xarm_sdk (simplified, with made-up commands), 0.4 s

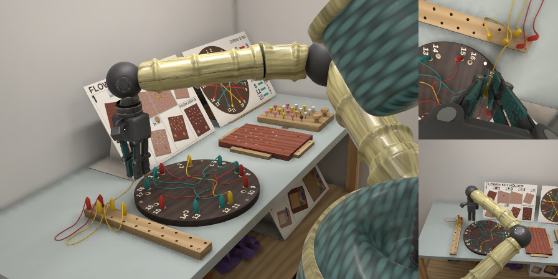R 783 -300 101, -1 -1 -100, 100 -1 -1, 11. Camera -7 452 618, 55 -74 -39, -82 -57 -6
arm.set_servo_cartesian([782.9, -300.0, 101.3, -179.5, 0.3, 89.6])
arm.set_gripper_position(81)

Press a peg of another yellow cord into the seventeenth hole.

arm.set_servo_cartesian([783.3, -300.5, 76.1, -179.5, 0.3, 89.6])
arm.set_gripper_position(0)
